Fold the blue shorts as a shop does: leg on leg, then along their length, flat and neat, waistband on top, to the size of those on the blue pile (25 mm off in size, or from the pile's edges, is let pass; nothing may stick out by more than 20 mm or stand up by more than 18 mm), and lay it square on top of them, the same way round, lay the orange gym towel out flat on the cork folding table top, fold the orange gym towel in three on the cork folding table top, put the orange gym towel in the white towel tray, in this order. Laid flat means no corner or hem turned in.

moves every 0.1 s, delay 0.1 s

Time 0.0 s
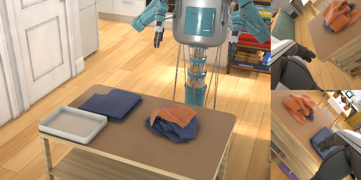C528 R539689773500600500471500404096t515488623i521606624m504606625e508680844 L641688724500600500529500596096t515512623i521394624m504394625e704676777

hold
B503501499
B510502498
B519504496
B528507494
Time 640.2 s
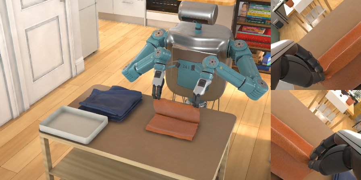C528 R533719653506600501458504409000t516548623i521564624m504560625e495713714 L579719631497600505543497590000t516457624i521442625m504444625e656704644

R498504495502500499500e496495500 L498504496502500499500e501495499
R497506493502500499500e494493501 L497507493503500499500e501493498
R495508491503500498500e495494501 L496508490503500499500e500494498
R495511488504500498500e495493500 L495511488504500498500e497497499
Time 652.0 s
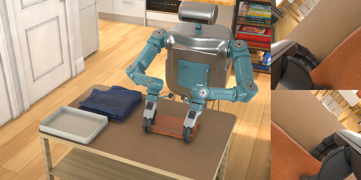C528 R521748624504599509458510410046t515516624i521577625m504577625e501711708 L567748604504599510542489590046t515484624i521423625m504423625e644708645

Ri500495500m500495500 Li500505500
Ri500495500m500495500 L500503500i500505500m500504500
Rt501505500i500495500m500495500 Lt501495500i500505500m500505500
Ri500495500m500495500 Li500505500m500505500
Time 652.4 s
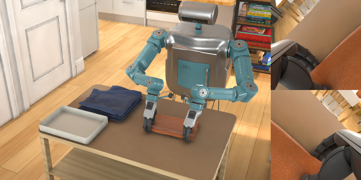C528 R521748624505599510458511410037t515518624i521570626m504570625e501711708 L567748605504599510542489590038t514482625i521430625m504429625e644708645

Ri500494500m500495500 Lt501494500i500505500m500505500
Rt501500500i500494500m500494500 Lt501499500i500505500m500505500
Ri500494500m500494500 Li500506500m500505500
Ri500494500m500494500 Li500506500m500505500
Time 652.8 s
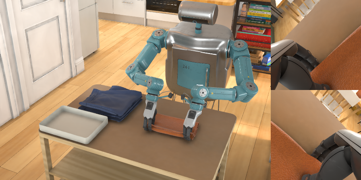C528 R521748624505599510458511410032t515517624i521564626m504565626e501711708 L567748605504599510542489590033t514482625i521435626m504435625e644708645

Ri500494500m500494500 Li500506500m500505500
Ri500494500m500494500 Li500506500m500505500
Ri500493499m500494499 Li500507500m500505500
Ri500493499m500494499 Li500507500m500506500
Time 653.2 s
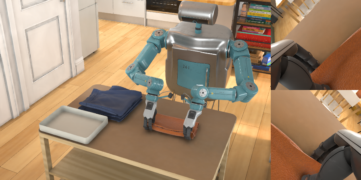C528 R521748624505599510458511410025t515517624i521556626m504557626e501711708 L567748605504599510542489590026t515483625i521442626m504442626e644708645

Ri500494500m501494500 Li500508499m500506500
Ri500495500m501495500 Li500508499m500506500
Ri500494499m500495500 Li500507498m500506499
Rt500506500i499497499m500499499 Lm500506500
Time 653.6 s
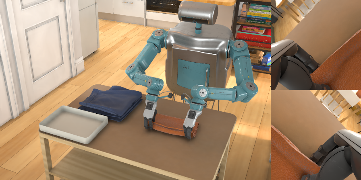C528 R521748624504599510458511410019t515517624i522551626m504551626e501711708 L567748605504599510542489590019t515483625i521450626m504448626e644708645

Rt501511499i499495498m500498499 Lt501491499m500501499
Rt501517498i499492497m500496498 Lt501485498i499504498m500502498
Rt501519497i499490496m500495498 Lt502480496i499506497m500504497
Rt501517497m500495498 Lt502481496i499506497
